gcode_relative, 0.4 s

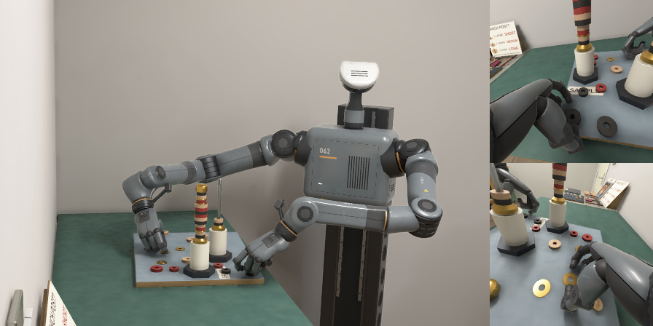R 554 -416 22, -24 35 -91, 90 43 -7, 18, tips 17 22 108, 26 70 109, 6 44 74, -13 40 66. L 591 -116 30, -25 -35 -90, -89 45 7, 28, tips 17 -16 108, 27 -77 109, 6 -44 75, -13 -40 67. Camera 2174 550 648, -90 -40 -18, -41 91 4

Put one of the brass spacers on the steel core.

T1 G91 G1 X-0.2 Y0.4 Z-5.2 A0.0 B0.0 C0.0 S11.5
T1 M100 (thumb) 0.0 1.2 0.0
T1 M100 (index) -0.6 -6.1 0.0
T2 G91 G1 X0.0 Y-0.1 Z0.0 A0.0 B0.0 C0.0 S27.7
